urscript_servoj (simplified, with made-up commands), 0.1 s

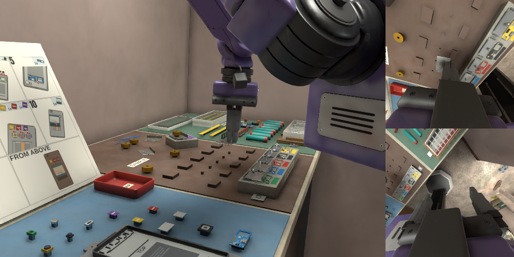R joints 151 68 69 122 1 -139 109, 338 -257 308, 0 0 -100, 0 -100 0, 94. L joints 140 31 43 130 -46 -64 46, 365 121 74, 0 0 -100, -69 -73 -1, 0. Torso joints 687. Base. Camera -241 587 252, 84 -50 -21, -50 -86 3
right: servoj([2.6310, 1.1803, 1.2054, 2.1268, 0.0243, -2.4253, 1.9107])
right: rq_move(0)
left: servoj([2.4458, 0.5471, 0.7444, 2.2688, -0.7983, -1.1244, 0.8053])
left: rq_move(254)
set_torso([0.687])
set_base([0.000, 0.000, 0.0000])

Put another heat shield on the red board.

left: servoj([2.4310, 0.4285, 0.8792, 2.3502, -0.7956, -1.0707, 0.8510])
set_base([0.000, 0.000, -0.0002])
